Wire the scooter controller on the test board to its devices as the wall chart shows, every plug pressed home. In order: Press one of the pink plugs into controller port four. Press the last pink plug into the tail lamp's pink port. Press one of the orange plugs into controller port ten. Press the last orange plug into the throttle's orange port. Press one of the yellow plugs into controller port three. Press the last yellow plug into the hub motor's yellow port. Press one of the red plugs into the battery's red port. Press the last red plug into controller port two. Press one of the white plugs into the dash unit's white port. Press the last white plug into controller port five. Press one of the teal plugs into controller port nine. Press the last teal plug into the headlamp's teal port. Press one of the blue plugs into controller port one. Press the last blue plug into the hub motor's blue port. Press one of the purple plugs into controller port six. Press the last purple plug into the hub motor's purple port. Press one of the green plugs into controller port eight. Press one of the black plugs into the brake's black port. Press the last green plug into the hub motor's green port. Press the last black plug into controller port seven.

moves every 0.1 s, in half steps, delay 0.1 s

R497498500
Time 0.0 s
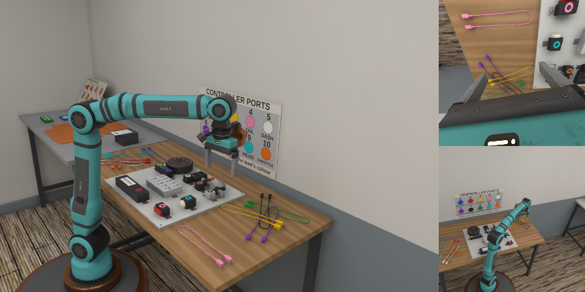C519 R504620531500600500424500565110

B497496500
B488487500
B476475500
B467466500
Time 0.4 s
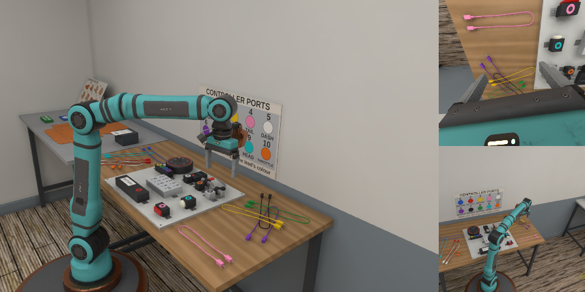C519 R504620527500600500424500565110

B463461499
B464462499
B469467500
B479478500
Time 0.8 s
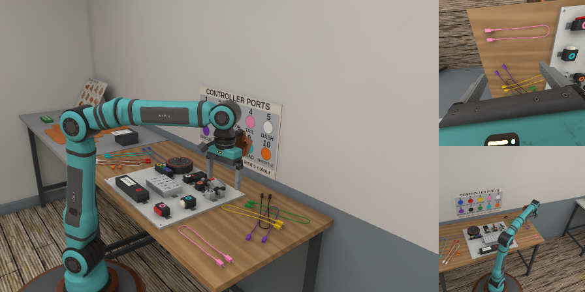C519 R506620505500600500424500565110

B490490500
hold
hold
hold
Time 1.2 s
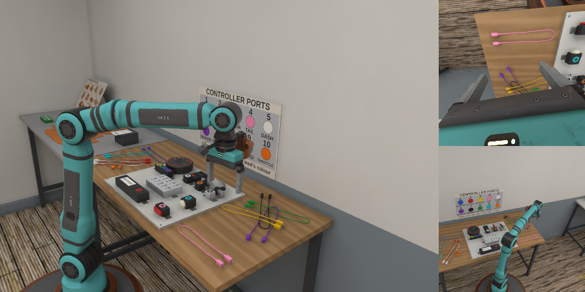C519 R507620500500600500424500565110

hold
hold
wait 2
E494510
E480535
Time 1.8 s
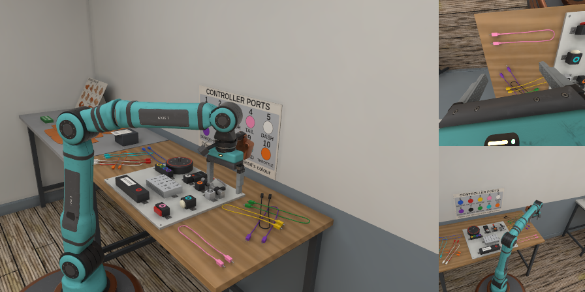C519 R507620500500600500424500565110

E463567
E449593
E446599
E455582
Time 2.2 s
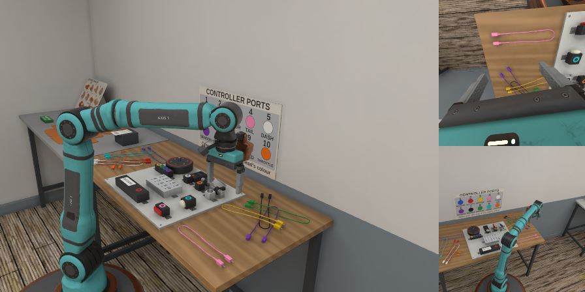C519 R507620500500600500424500565110

hold
hold
hold
hold
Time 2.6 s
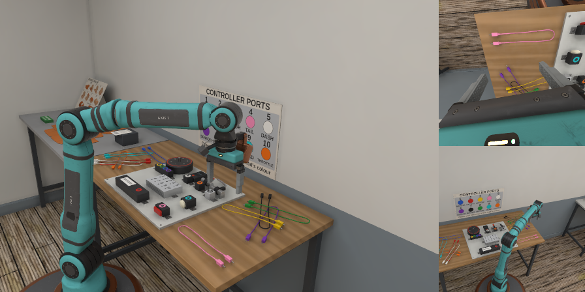C519 R507620500500600500424500565110

hold
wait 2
R495506497500500500460
R492516491500502500460
R490534485503508497460
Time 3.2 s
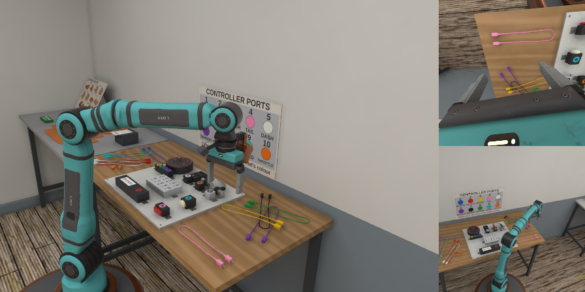C519 R507620500500600500424500565091

R486548480506516495460
R483558478512534487460
R484562477517550480474
R486558477520570469500
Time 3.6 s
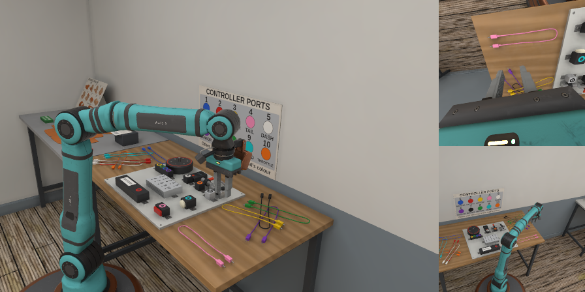C519 R506626497502600502429500570026

R488552481522582463500
R490546483519592457500
R491544483515594453500
R492542483510596452500
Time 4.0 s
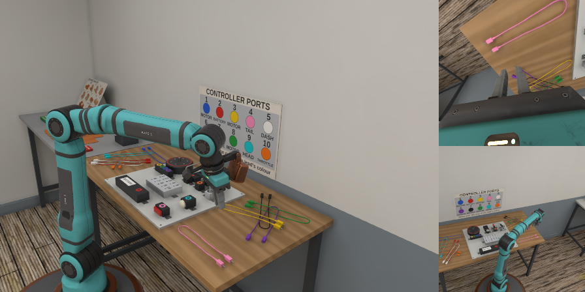C519 R504635494520597509461500592019

R490542483504596451500
R491540482498594451500
R491538482491590452500
R490534485488582457500
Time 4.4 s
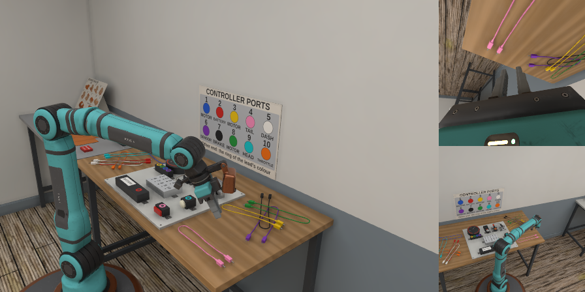C519 R503642492545589495510500600019

R493530487485576462500
R492528488483568468500
R492528488482564471500
R492532486481556474500
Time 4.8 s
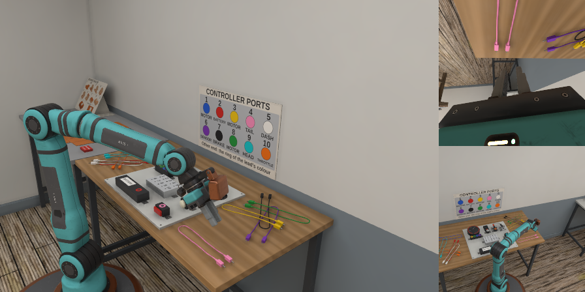C519 R502648489554578469550500587019

R491540487482548478500
R490550485486536483500
R489558483491524490500
R489558483
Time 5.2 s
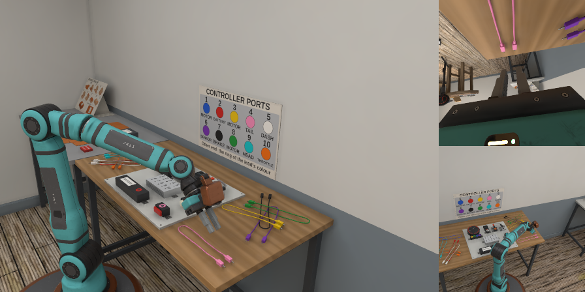C519 R501654487551568448571500570019

R488556483497506497500
R489548488
R491538489
R494526492
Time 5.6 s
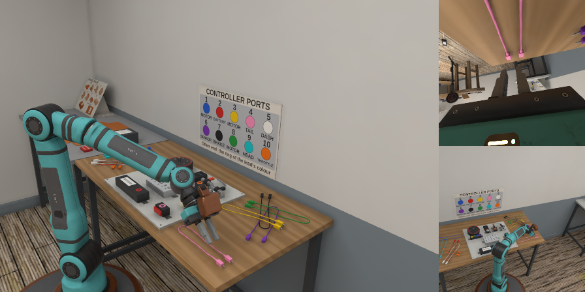C519 R500663485550566443575500566019

R495518496
R497508497
hold
hold
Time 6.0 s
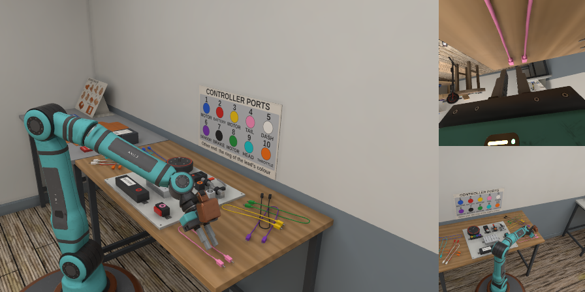C519 R499667484550565443575500566019

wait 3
R496496499
hold
R494494500
hold
hold
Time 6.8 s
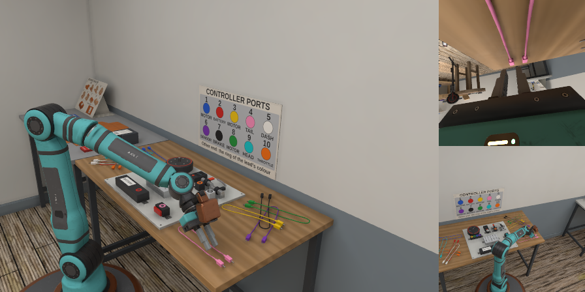C519 R499667483550565443575500566019

hold
R504506493500502500508
R510514485500504500500
R520526475500506500500
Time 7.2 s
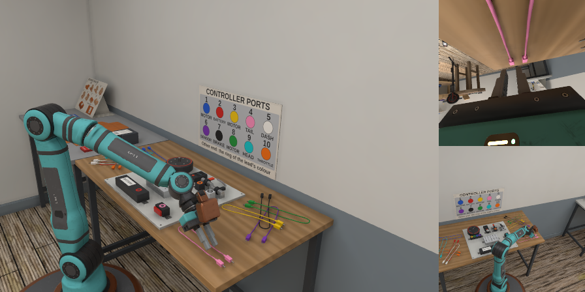C519 R499667484550565443575500566020

R526534467501506498500
R526534467
R524532468
R518524476500502500500
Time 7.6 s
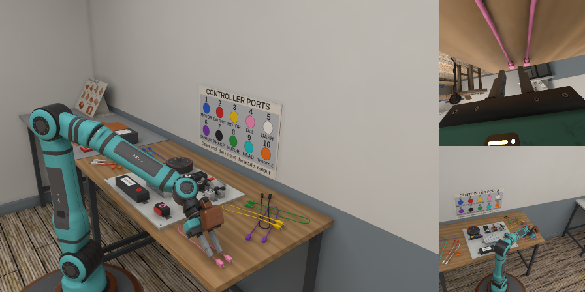C519 R503672479548566442577500564027

R511516483
hold
R501502496
hold
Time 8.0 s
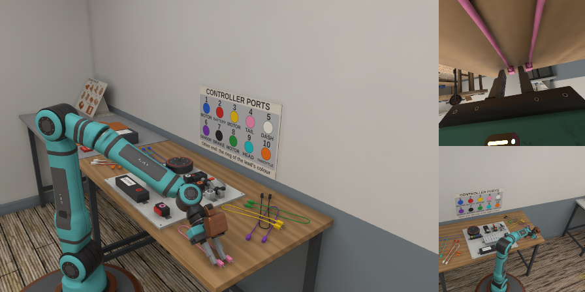C519 R505675476547566442578500563027

hold
hold
R497498500500500500473
hold
hold
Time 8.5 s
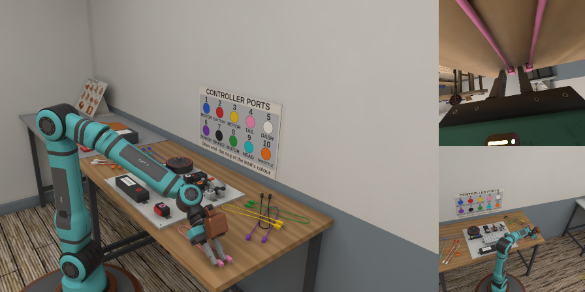C519 R505675476547566442578500563012

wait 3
R497488500
R497476500500498500500
R496458505503492503500
R492442509506486505500
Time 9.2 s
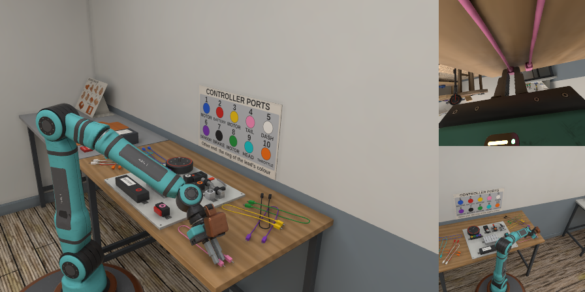C519 R505674476547566442578500563012

R488430518512476510500
R484422528517466514500
R477428546521456522500
R471436564521446527500
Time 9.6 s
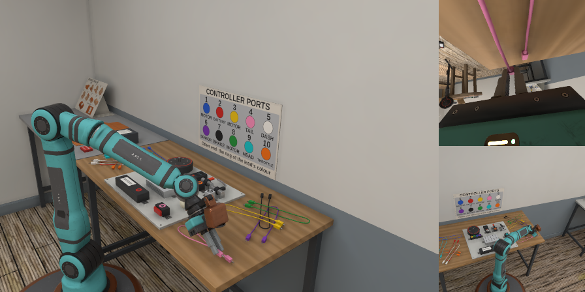C519 R504666478550571449571500570012

R460452587524436535500
R450466611524426540500
R441480631522418548500
R433488645520414553500
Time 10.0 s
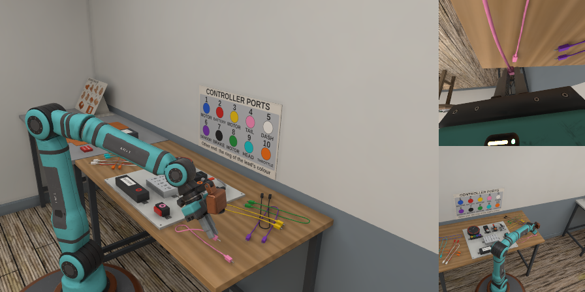C519 R499658489548583472548502588012

R429486648515412557500
R427476647509412560500
R427460639502412561500
R430444633495412560500
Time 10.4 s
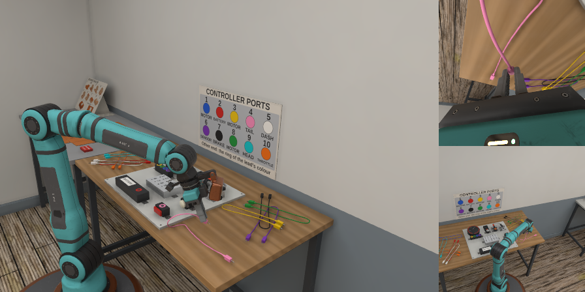C519 R489656511530595497504502600012

R431430627488414559500
R434418624481414557500
R435412620472414554500
R435410620466414551500
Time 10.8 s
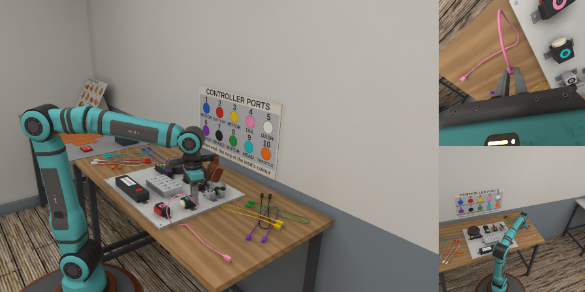C519 R478645533498600497454501589012

R438420617464416546500
R438432614460420540500
R440448611458424535500
R442464611455428527500
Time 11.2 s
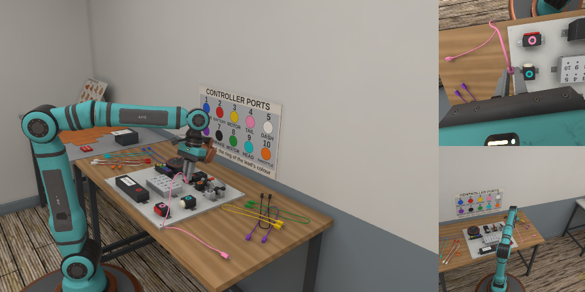C519 R470635548482596477423501564012

R444476613455432523500
R441486618458438516500
R440492624462444512500
R436504631469454508500
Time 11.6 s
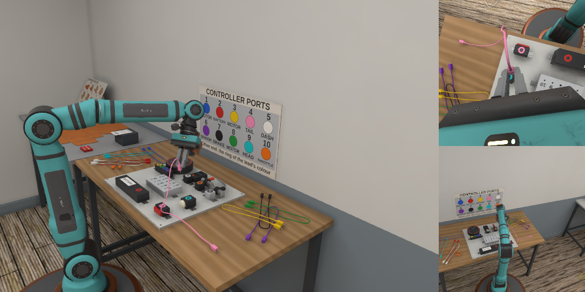C519 R462630566484585450405501531012

R435520636476466504500
R440544627484478501500
R448570610
R460588581
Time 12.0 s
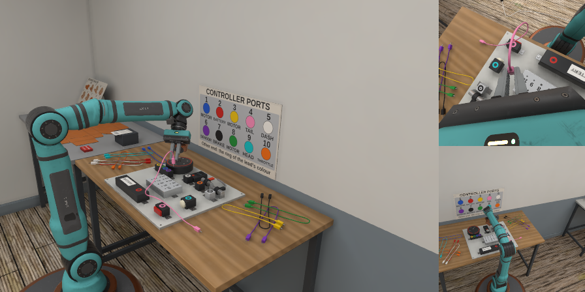C519 R453632586494576436401500510012

R472598553
R484592527500500500500
R493580513
R496564504
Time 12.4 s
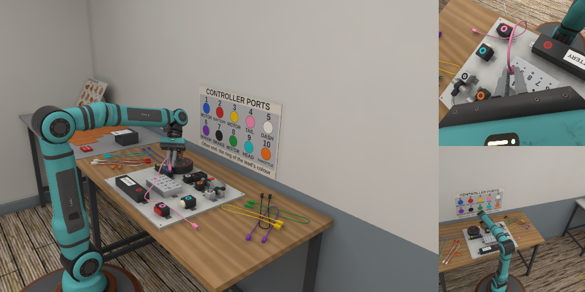C519 R448646596495575434400500508012

R498548500
R498534498
R498522498
hold
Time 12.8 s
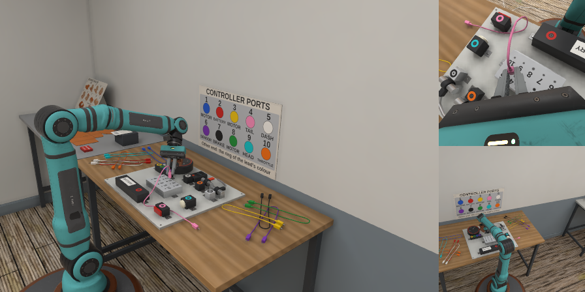C519 R448655597495575434400500508012

hold
hold
hold
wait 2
R500498498
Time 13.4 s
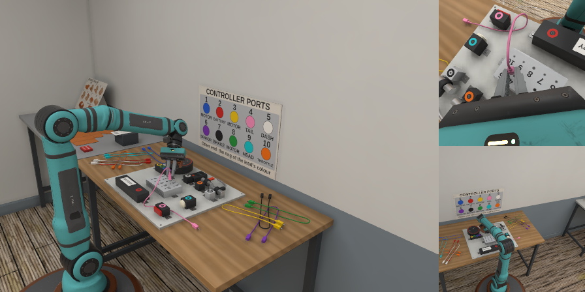C519 R448657597495575434400500508012

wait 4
R498504502
R498508506
R499514508
R499516508502500500500
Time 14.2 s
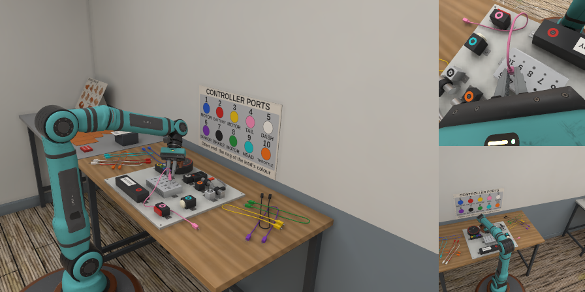C519 R448657597495575434400500508012

R498516504
R498516502
hold
hold
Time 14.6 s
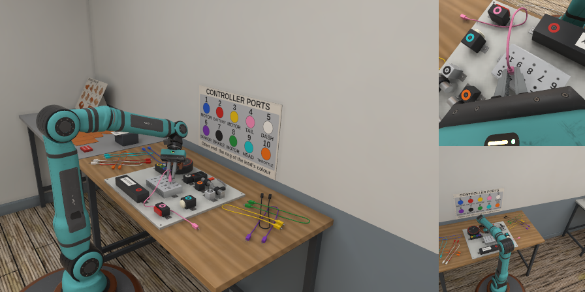C519 R448660598495576435400500508012

hold
hold
R500506498
R500510498
R500516498
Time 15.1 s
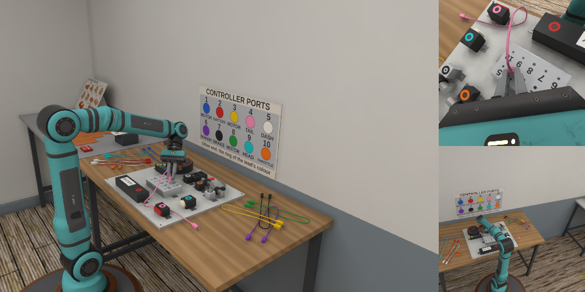C519 R448660598495575435400500508012

R500520498
R500520498
R500520498
hold
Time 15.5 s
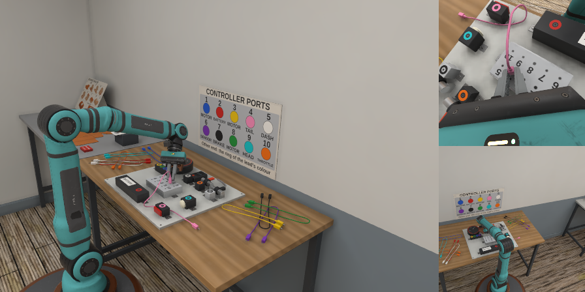C519 R448662598495575434400500508012

hold
R500508498
R500504498
R500498498
R500496498
R500494498
